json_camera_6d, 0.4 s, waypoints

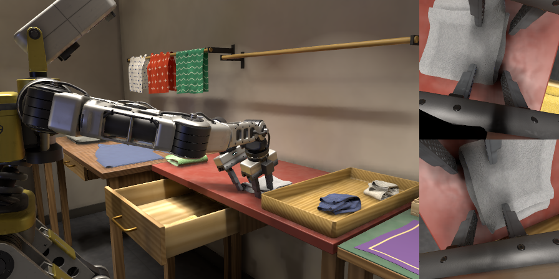R 169 157 1048, 21 88 43, 77 -42 47, 42. L 117 145 1111, 45 89 5, -77 42 -48, 42. Base. Camera 1130, -2 -98 -18
{"right": {"position": [0.169, 0.157, 1.048], "rotation": [-0.597, -0.235, 0.767, 0.775, -0.418, 0.475], "gripper": 0.042}, "left": {"position": [0.117, 0.145, 1.111], "rotation": [0.444, -0.178, -0.878, -0.775, 0.416, -0.476], "gripper": 0.042}, "base": [0.000, 0.000, 0.000]}

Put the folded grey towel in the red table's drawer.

{"right": {"position": [0.175, 0.158, 1.053], "rotation": [-0.601, -0.230, 0.765, 0.757, -0.469, 0.455], "gripper": 0.028}, "left": {"position": [0.123, 0.146, 1.114], "rotation": [0.427, -0.168, -0.889, -0.757, 0.472, -0.452], "gripper": 0.028}, "base": [0.000, 0.000, 0.000]}
